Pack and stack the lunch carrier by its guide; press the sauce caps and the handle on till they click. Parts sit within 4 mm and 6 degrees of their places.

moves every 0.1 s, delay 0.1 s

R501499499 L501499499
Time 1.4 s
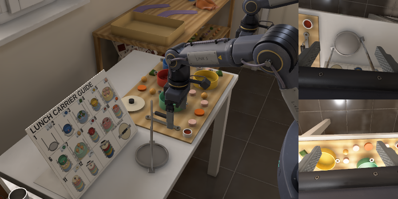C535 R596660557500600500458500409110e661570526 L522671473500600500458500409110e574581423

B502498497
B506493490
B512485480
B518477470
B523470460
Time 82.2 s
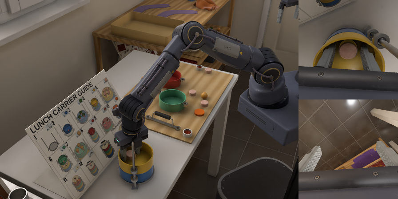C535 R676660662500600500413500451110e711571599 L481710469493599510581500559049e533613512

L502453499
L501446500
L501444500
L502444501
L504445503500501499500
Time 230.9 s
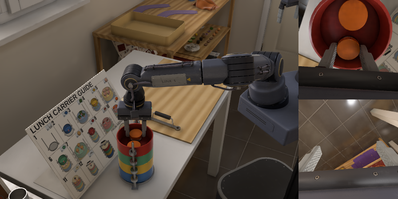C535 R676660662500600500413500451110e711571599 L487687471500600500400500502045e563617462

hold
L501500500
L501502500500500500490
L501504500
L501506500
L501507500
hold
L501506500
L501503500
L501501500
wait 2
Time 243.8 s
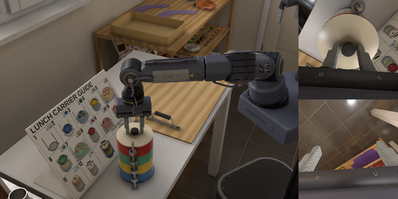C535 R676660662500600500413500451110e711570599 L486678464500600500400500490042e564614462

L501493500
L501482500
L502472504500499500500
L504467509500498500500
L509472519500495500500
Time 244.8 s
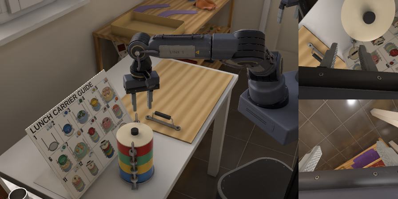C535 R676660662500600500413500451110e711570599 L493666482500600500405500469042e570601468

L519521544501482500500
L519524543501482500500
L518527543500482500500
L517529542500482500500
L515530538501483500500
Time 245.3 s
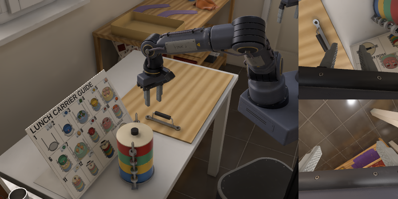C535 R677660662500600500413500451110e711570599 L503679507500600500421500439042e570594474

L515533537501482500500
L514536534501483500500
L513538530501485500500
L511536524500488500500
L508530517500493500500
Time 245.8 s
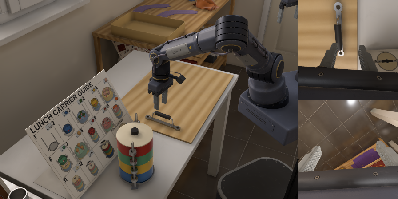C535 R676660662500600500413500451110e711570599 L510698526500600500444500417042e559598480

L505519509
L502507503
hold
hold
hold
hold
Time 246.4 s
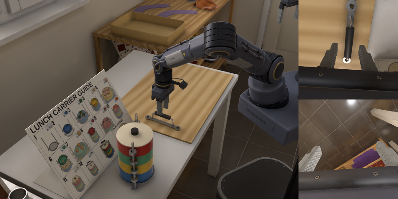C535 R676660662500600500413500451110e711570599 L512707531500600500449500414042e553603482

L500499499
L500499498
hold
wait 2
L501511500500499500500
L501523500
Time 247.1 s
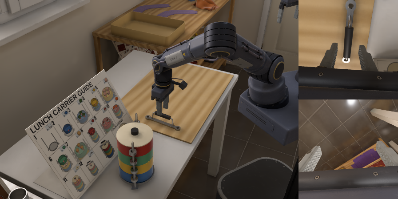C535 R676660662500600500413500451110e711570599 L512707531500600500449500414042e553603482

L500523499
L500516499
L501507500
L501502500
hold
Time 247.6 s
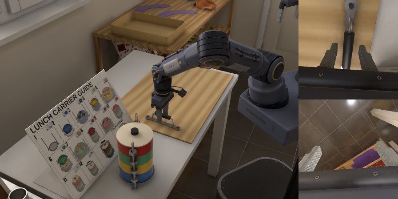C535 R676660662500600500413500451110e711570599 L512716531500600500449500414042e548609482

hold
L501499500500500500466
hold
hold
L501499499
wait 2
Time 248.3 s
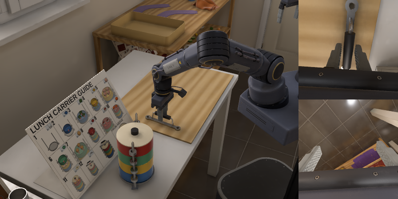C535 R676660662500600500413500451110e711570599 L512717531500600500449500414019e548609482

L501497500
L501485499
L500471498500502501500
L498457492500506501500
L496451487500511500500
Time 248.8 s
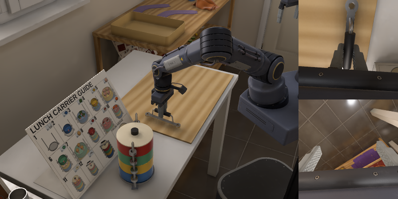C535 R676660662500600500413500451110e711570599 L512710530500600500448500414017e551605481

L494450480500516499500
L491453474500518499500
L489455469500519500500
L488459466500519500500
L486462462500519500500
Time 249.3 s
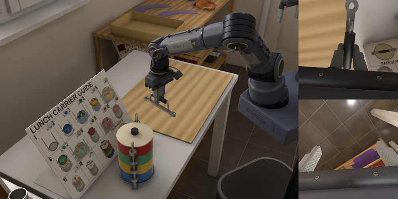C535 R676660662500600500413500451110e711570599 L508685519500600500426500433017e566594478

L485465461500519500500
L485468458500519500500
L484470456500519500500
L484472455499519500500
L483474454499520500500
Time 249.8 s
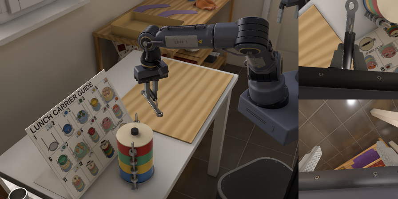C535 R676660662500600500413500451110e711570599 L499666497500600501407501463017e572595471

L483479453500519500500
L482483452500518501500
L482489452499516501500
L484497457499512500500
L490508472499507500500
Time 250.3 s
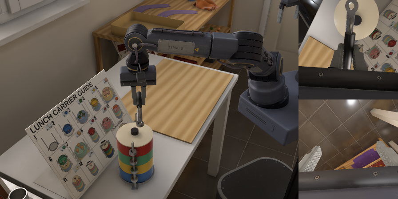C535 R676660662500600500413500451110e711570599 L490655471500600501400500497017e567604467

L495515486
L499511495
hold
hold
hold
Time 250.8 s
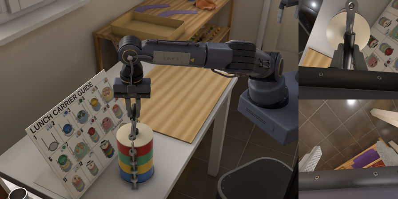C535 R676659662500600500413500451110e711570599 L486660463500600500400500503017e564609466

hold
hold
L502499501
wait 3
L501503500500500501500
L501506500500500502500
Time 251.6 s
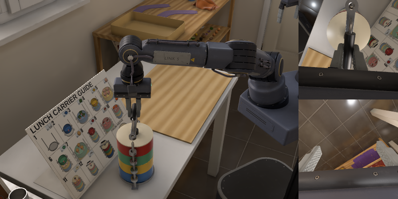C535 R676660662500600500413500451110e711570599 L487660463500600500400500503017e564609466

L501507500
L501507500
L501508500
L501508500
L502507500
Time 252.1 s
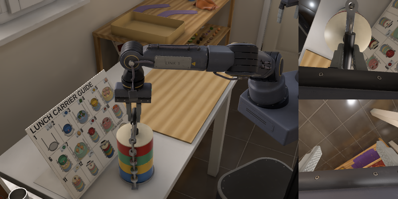C535 R676660662500600500413500451110e711570599 L486665464499600500400499503017e565610464

L502507500
L501507500
L501506501
L501503501
L502500501
L502498501
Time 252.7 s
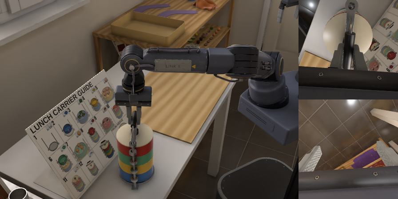C535 R677660662500600500413500451110e711570599 L486668463498600500400498503017e566611463

L502497501
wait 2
L502497501500500500540
L502497501500500500540
L501497501500500500540
L501497501500501500540
L501497501500501500540
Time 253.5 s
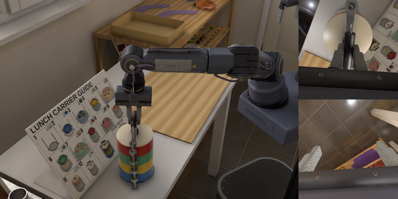C535 R676659662500600500413500451110e711570599 L487668463498600500400498503017e566611463

L501498500500500500540
L501499500500499500540
L501500500500500500540
L501499500500500500540
L501499500500500500530
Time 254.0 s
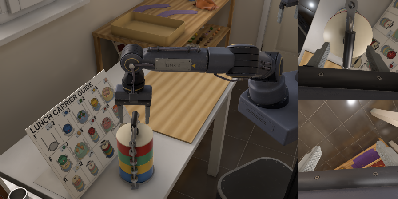C535 R676660662500600500413500451110e711570599 L487667464498600500400499504080e566610464

hold
hold
L501493500
L501482500
L503471501
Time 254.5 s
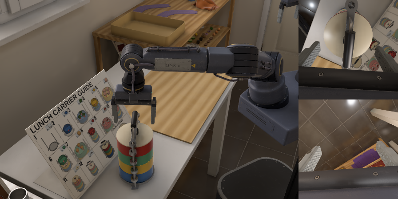C535 R676660662500600500413500451110e711570599 L487666464499600500400499504110e566610464

L506462502
L515464506
L528472513
L538483518
L544493521
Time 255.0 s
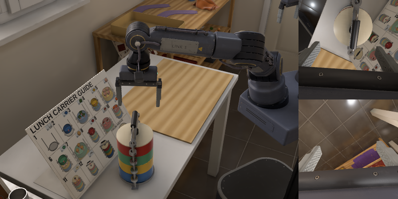C535 R676660662500600500413500451110e711570599 L493650467498600499400498504110e571601467

L541500520
L533503516
L521504510
L509502504
hold
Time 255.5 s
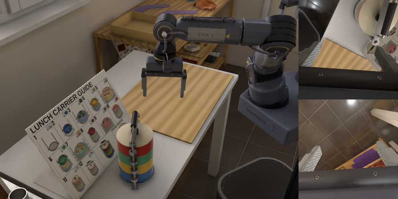C535 R677660662500600500413500451110e711570599 L511649476498600499400498504110e589591467

hold
hold
hold
L501500499
hold
L500500499
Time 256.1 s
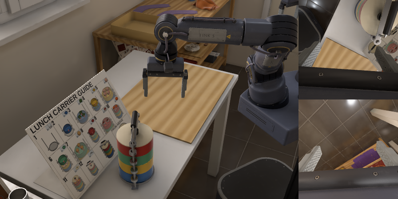C535 R677660662500600500413500451110e711570599 L511649476499600500400499504110e590592467

hold
hold
hold
hold
hold
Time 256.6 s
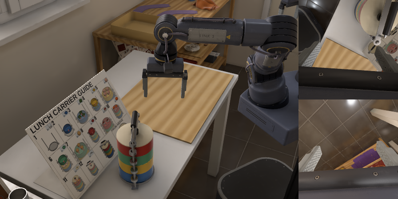C535 R677660662500600500413500451110e711570599 L511650476499600500400499504110e590592467

hold
hold
hold
hold
hold
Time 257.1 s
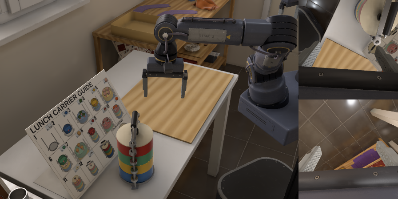C535 R677660662500600500413500451110e711570599 L511650476499600500400499504110e590592467

done
